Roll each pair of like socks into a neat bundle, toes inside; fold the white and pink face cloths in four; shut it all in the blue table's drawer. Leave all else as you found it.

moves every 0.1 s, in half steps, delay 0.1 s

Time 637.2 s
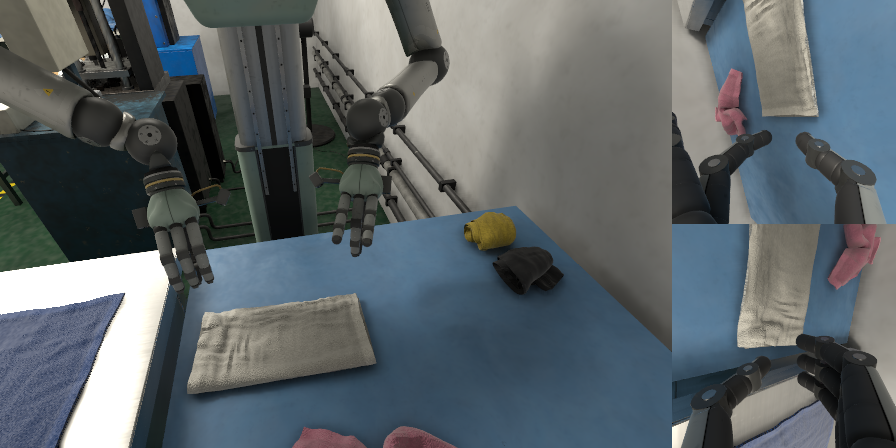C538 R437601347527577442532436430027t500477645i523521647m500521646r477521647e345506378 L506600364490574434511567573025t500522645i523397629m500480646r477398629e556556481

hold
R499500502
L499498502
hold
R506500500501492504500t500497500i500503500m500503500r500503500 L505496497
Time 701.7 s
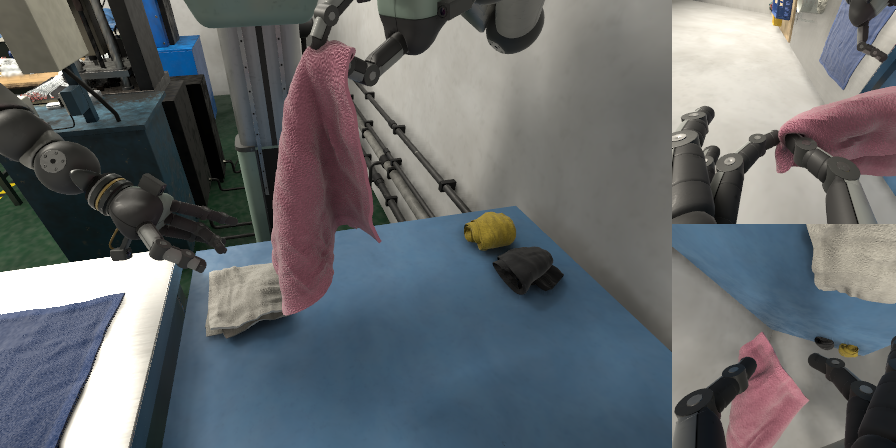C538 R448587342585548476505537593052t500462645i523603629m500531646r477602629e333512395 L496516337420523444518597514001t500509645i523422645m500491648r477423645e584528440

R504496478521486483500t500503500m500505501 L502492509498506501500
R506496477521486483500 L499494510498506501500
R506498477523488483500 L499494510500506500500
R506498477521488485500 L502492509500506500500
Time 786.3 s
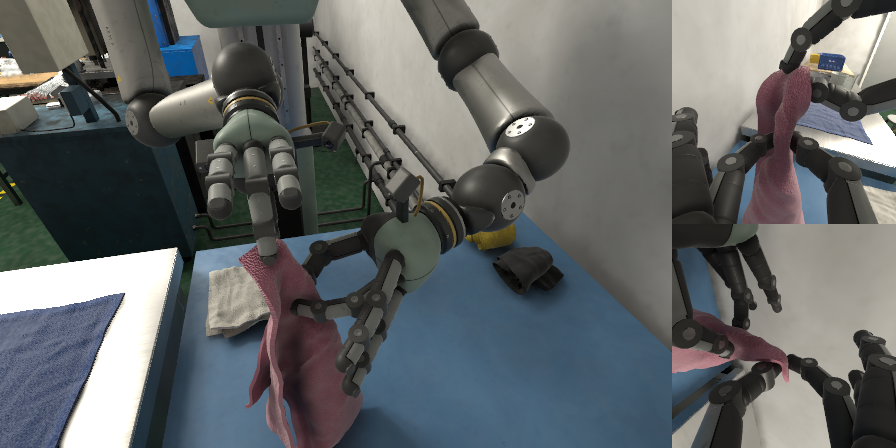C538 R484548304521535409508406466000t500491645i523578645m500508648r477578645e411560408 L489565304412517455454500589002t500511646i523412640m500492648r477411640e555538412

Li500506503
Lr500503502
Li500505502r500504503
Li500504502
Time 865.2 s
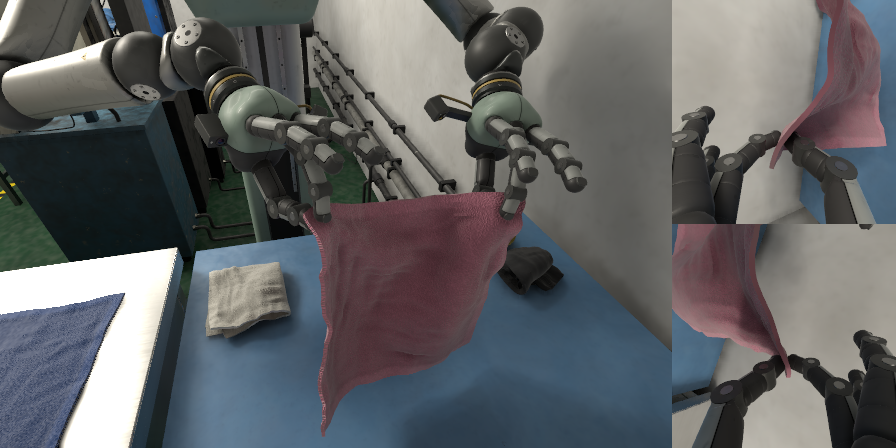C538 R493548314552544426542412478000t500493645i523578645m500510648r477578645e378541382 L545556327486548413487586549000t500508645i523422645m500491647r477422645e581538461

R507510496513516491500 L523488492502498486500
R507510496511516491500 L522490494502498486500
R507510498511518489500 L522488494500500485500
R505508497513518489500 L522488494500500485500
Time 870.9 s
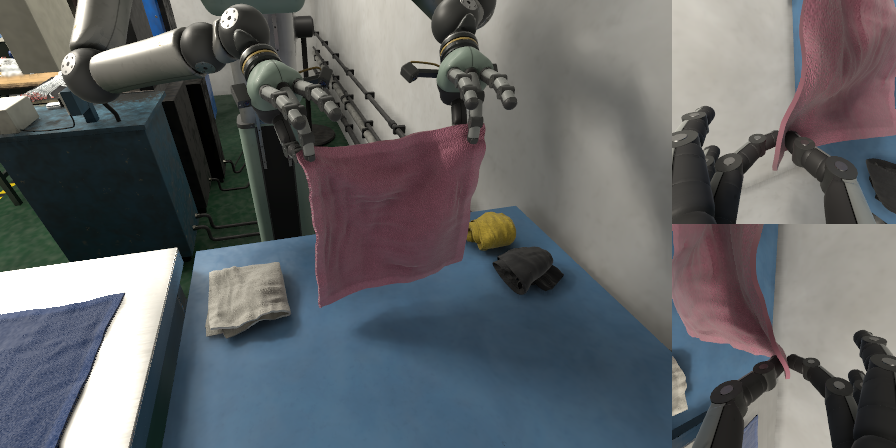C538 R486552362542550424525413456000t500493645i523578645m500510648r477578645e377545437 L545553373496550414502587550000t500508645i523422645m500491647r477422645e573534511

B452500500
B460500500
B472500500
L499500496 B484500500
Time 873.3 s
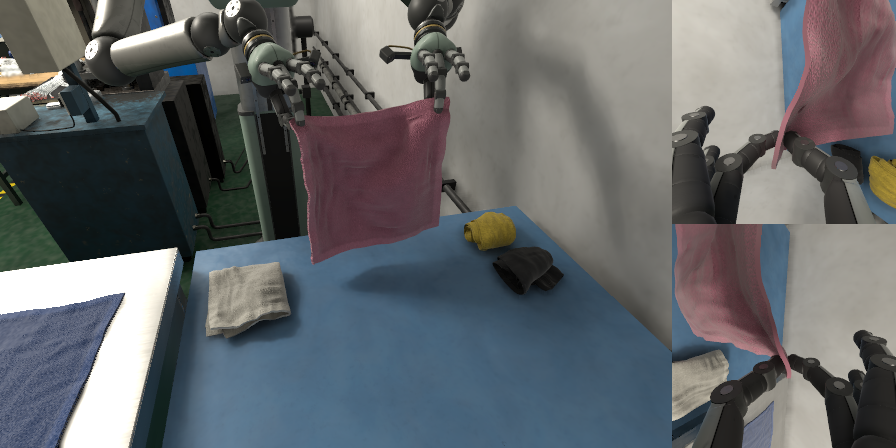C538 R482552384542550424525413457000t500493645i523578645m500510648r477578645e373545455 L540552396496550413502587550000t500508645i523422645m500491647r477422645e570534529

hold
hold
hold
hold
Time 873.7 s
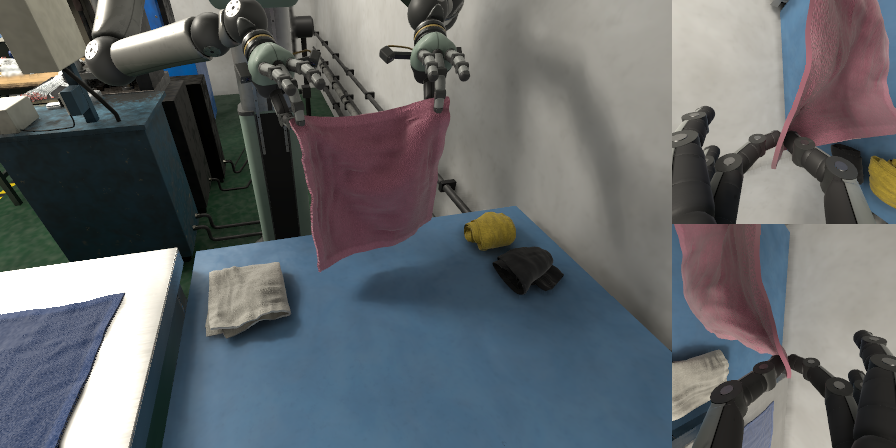C538 R482552384542550424525413457000t500493645i523578645m500510648r477578645e373545455 L540552396496550413502587550000t500508645i523422645m500491647r477422645e570534529

hold
hold
hold
hold
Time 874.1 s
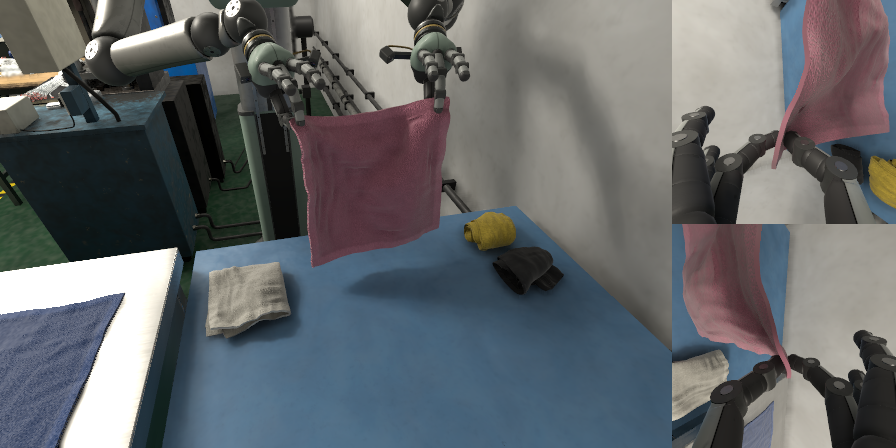C538 R482552384542550424525413457000t500493645i523578645m500510648r477578645e373545455 L540552396496550413502587550000t500508645i523422645m500491647r477422645e570534529

hold
hold
hold
hold
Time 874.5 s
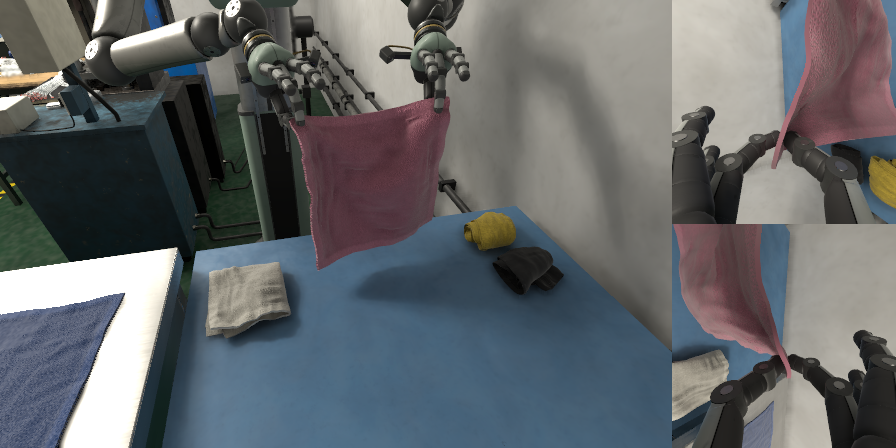C538 R482552384542550424525413457000t500493645i523578645m500510648r477578645e373545455 L540552396496550413502587550000t500508645i523422645m500491647r477422645e570534529

hold
hold
hold
hold
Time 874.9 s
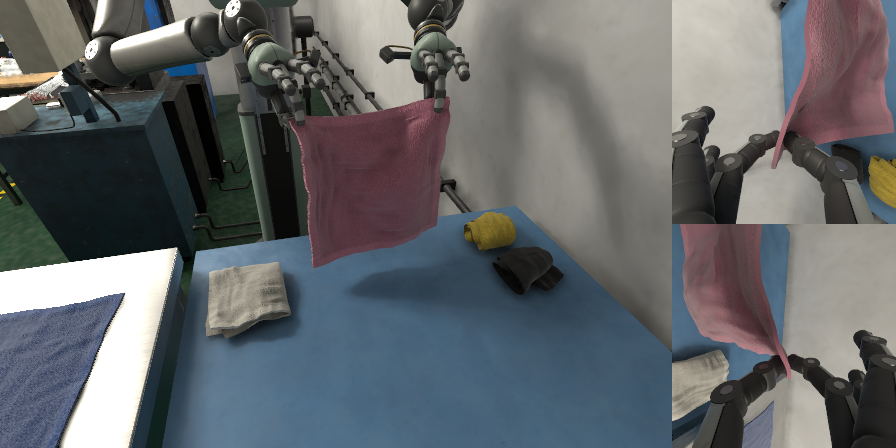C538 R482552384542550424525413457000t500493645i523578645m500510648r477578645e373545455 L540552396496550413502587550000t500508645i523422645m500491647r477422645e570534529

hold
hold
hold
hold
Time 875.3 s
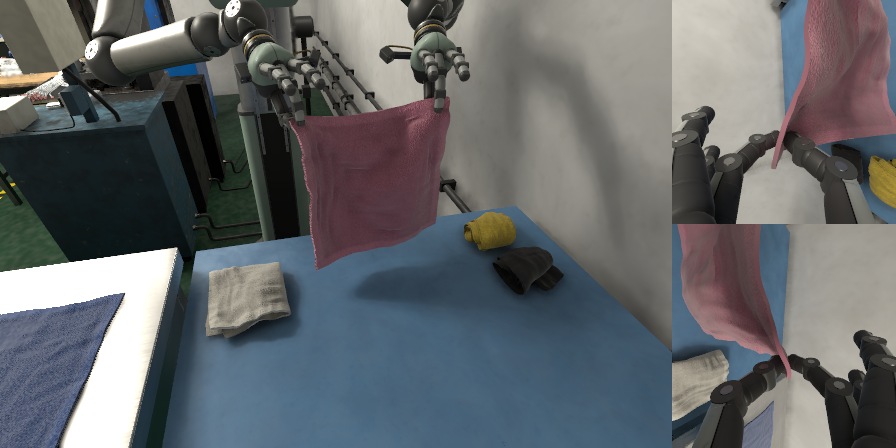C538 R482552384542550424525413457000t500493645i523578645m500510648r477578645e373545455 L540552396496550413502587550000t500508645i523422645m500491647r477422645e570534529

hold
hold
hold
hold
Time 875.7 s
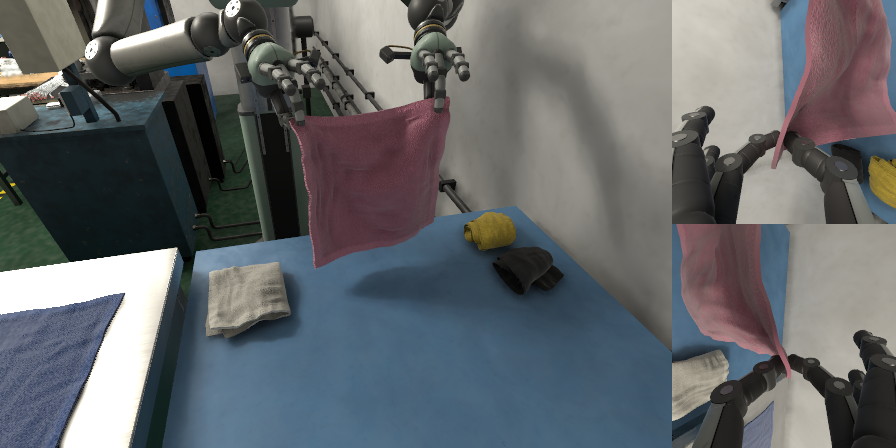C538 R482552384542550424525413457000t500493645i523578645m500510648r477578645e373545455 L540552396496550413502587550000t500508645i523422645m500491647r477422645e570534529

hold
hold
hold
hold
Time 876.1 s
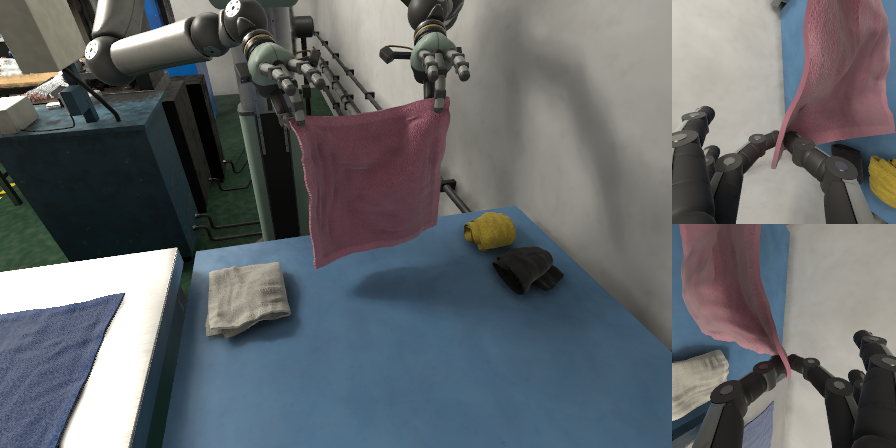C538 R482552384542550424525413457000t500493645i523578645m500510648r477578645e373545455 L540552396496550413502587550000t500508645i523422645m500491647r477422645e570534529

hold
hold
hold
hold
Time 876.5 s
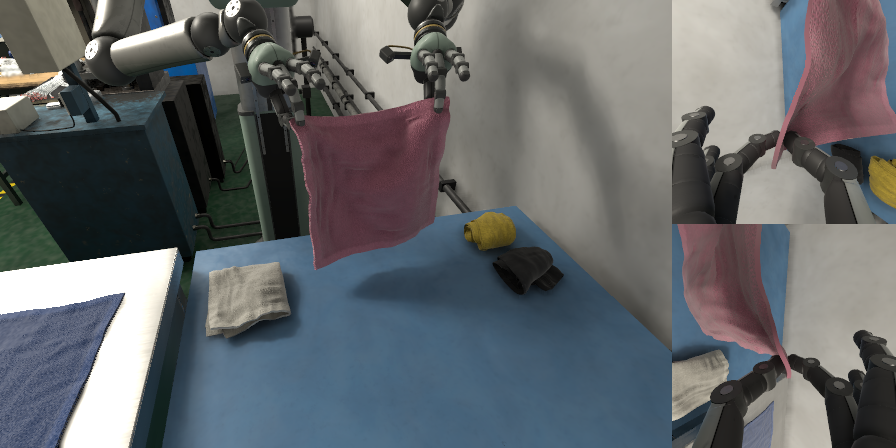C538 R482552384542550424525413457000t500493645i523578645m500510648r477578645e373545455 L540552396496550413502587550000t500508645i523422645m500491647r477422645e570534529

hold
hold
hold
hold
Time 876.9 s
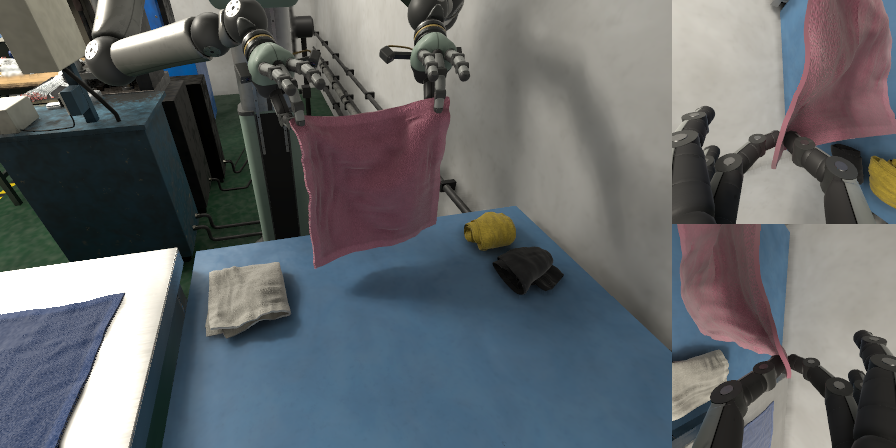C538 R482552384542550424525413457000t500493645i523578645m500510648r477578645e373545455 L540552396496550413502587550000t500508645i523422645m500491647r477422645e570534529

hold
hold
hold
hold
R496498507 L496498507
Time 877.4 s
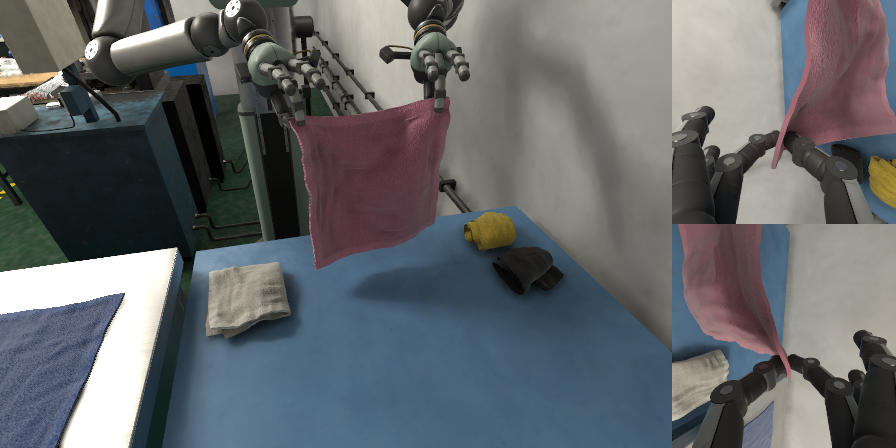C538 R482552384542550424525413457000t500493645i523578645m500510648r477578645e373545455 L540552396496550413502587550000t500508645i523422645m500491647r477422645e570534529

R495498511 L495498511
R492500521 L495498519
R488500528500498500500 L492498529
R486500536502498501500 L492500537
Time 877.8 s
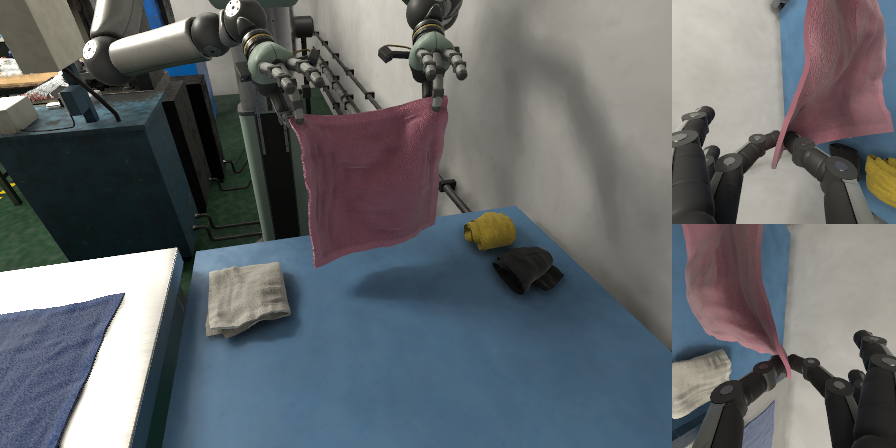C538 R481552387542550424525413457000t500493645i523578645m500510648r477578645e371545456 L540552399496550413502587550000t500508645i523422645m500491647r477422645e571533533

R486500542502498501500 L490502543502500501500
R486502550502498501500 L489500549
R484502552502498501500 L488502553502500499500
R483502555502496501500 L489502557
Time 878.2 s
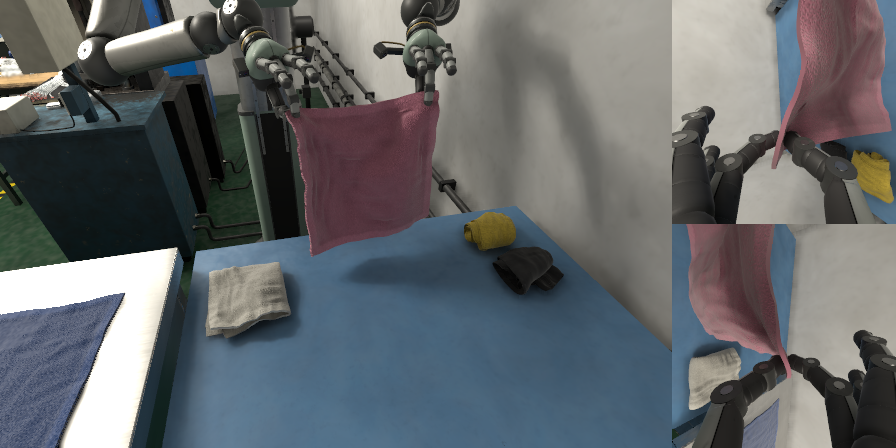C538 R478553397543551426526414456000t500493645i523578645m500510648r477578645e366545458 L538553409496551414502586551000t500508645i523422645m500491647r477422645e573530541

R482502557 L489502557
R482502557500498500500 L489502555502502501500
R483502553502496501500 L490502553
R487502548 L489500549
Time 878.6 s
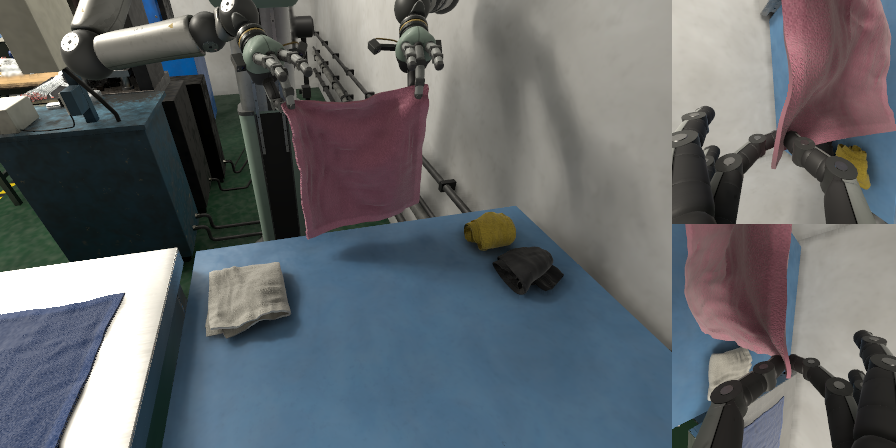C538 R475554409545552428528415456000t500493645i523578645m500510648r477578645e360541456 L536554421495552415502585552000t500508645i523422645m500491647r477422645e576523552

R487504546502498501500 L488500544502500499500
R488502538 L491502539
R490502530 L493502531e502482523
R492500523502498501500 L494500521e502486515
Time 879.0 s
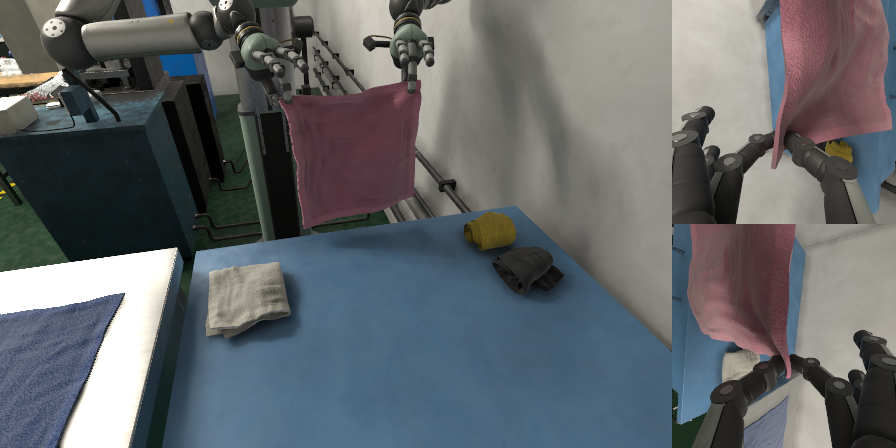C538 R473554417546553428528415456000t500493645i523578645m500510648r477578645e358532449 L535555429495553415503585553000t500508645i523422645m500491647r477422645e577518559

R493500517 L496498514
hold
hold
hold
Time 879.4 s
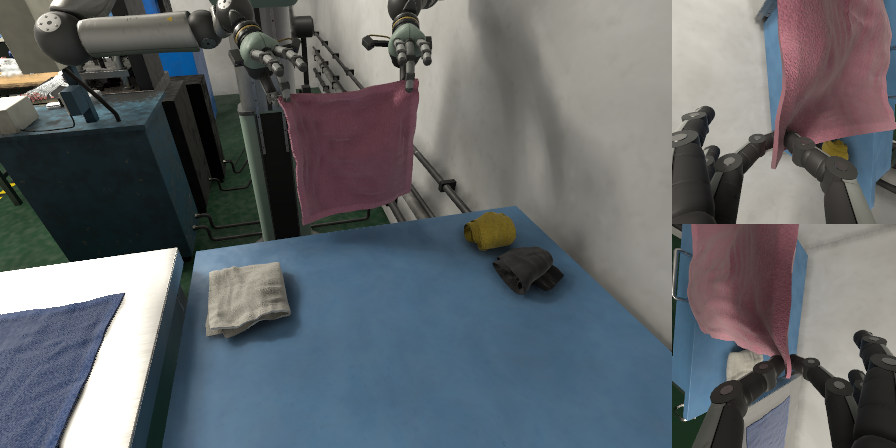C538 R472555419546553429529415455000t500493645i523578645m500510648r477578645e357532449 L534555431496553415503585553000t500508645i523422645m500491647r477422645e577517560

L498498501
hold
hold
R498498506
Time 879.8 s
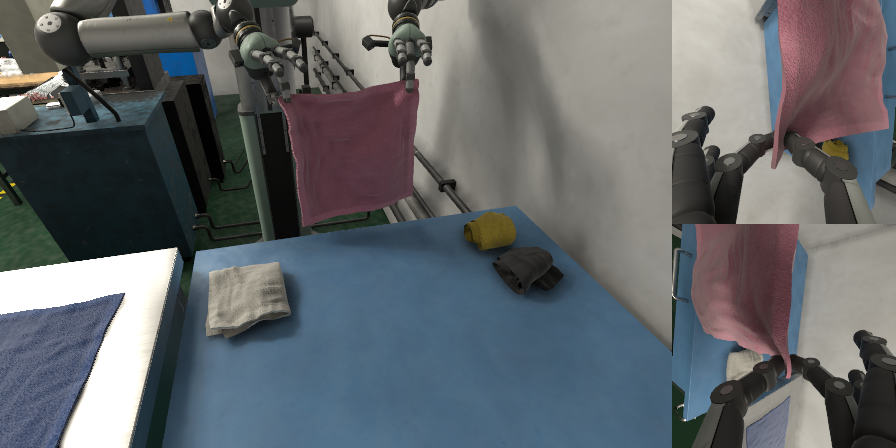C538 R472555419546553429529415455000t500493645i523578645m500510648r477578645e357533450 L535555431496553415503585553000t500508645i523422645m500491647r477422645e577517560

L499498504
L499498504
R499500504
hold
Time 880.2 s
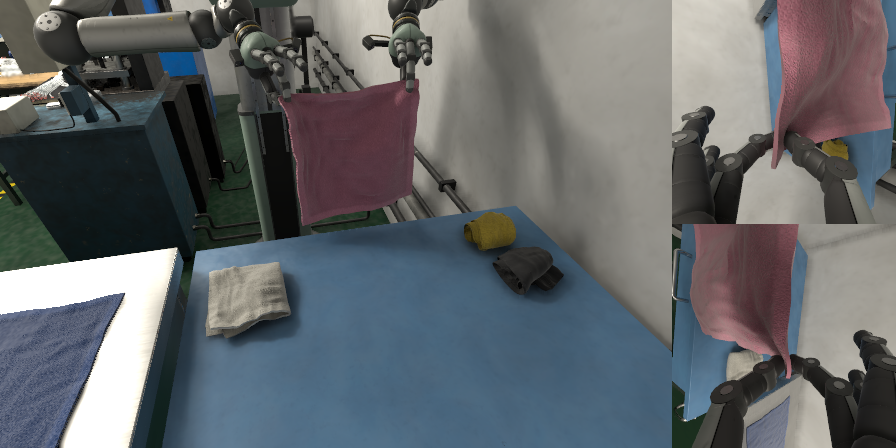C538 R472555419546553429529415455000t500493645i523578645m500510648r477578645e357532449 L535555431496553415503585553000t500508645i523422645m500491647r477422645e577517560

hold
hold
hold
hold
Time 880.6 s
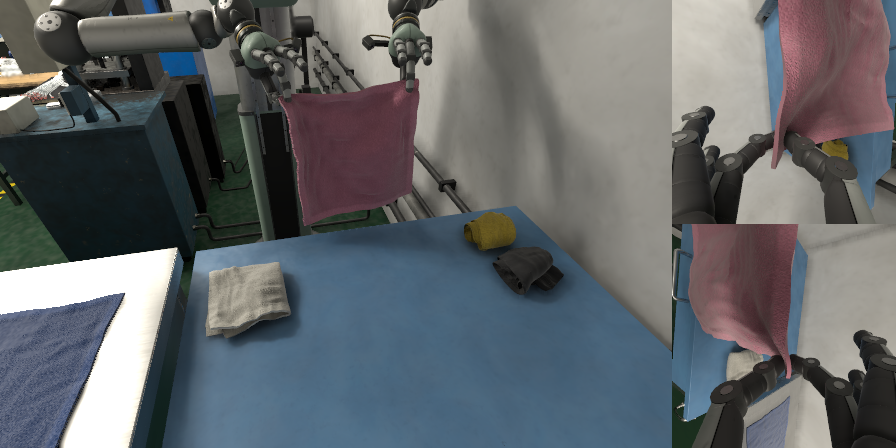C538 R472555419546553429529415455000t500493645i523578645m500510648r477578645e357532449 L535555431496553415503585553000t500508645i523422645m500491647r477422645e577517560

hold
hold
hold
hold
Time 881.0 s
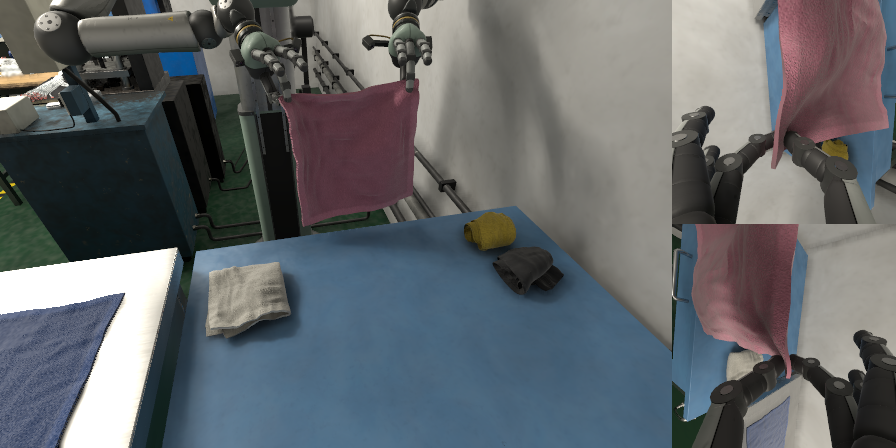C538 R472555419546553429529415455000t500493645i523578645m500510648r477578645e357532449 L535555431496553415503585553000t500508645i523422645m500491647r477422645e577517560

hold
hold
hold
hold
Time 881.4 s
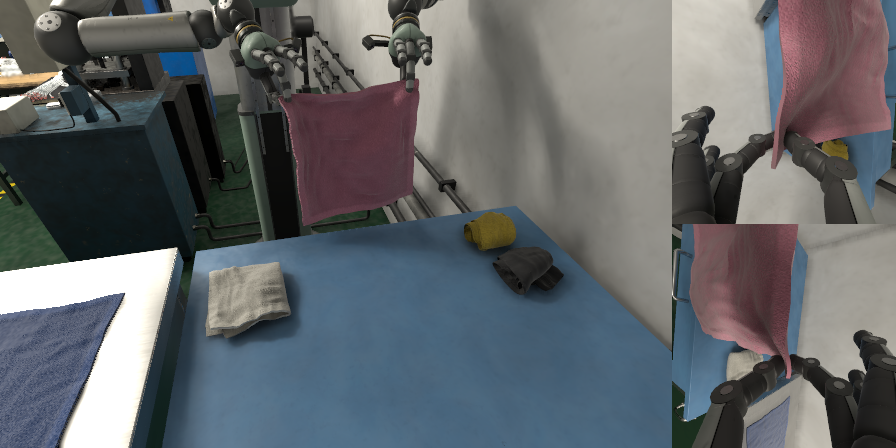C538 R472555419546553429529415455000t500493645i523578645m500510648r477578645e357532449 L535555431496553415503585553000t500508645i523422645m500491647r477422645e577517560

hold
hold
hold
hold
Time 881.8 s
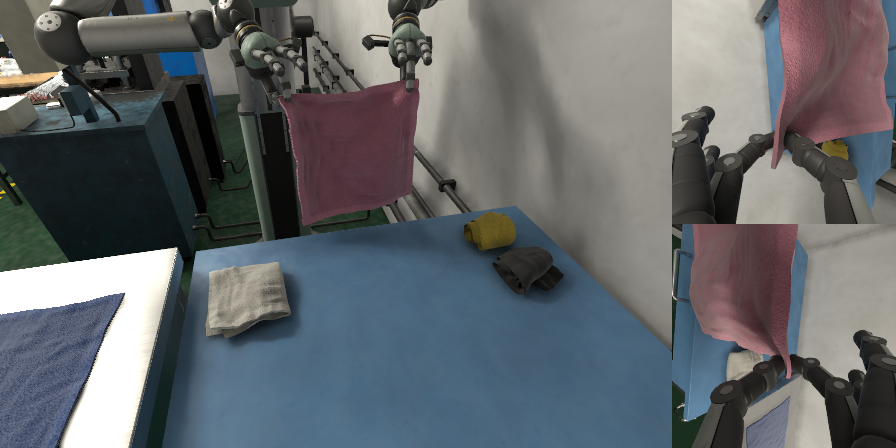C538 R472555419546553429529415455000t500493645i523578645m500510648r477578645e357532449 L535555431496553415503585553000t500508645i523422645m500491647r477422645e577517560

hold
hold
hold
R498502506 L496500505
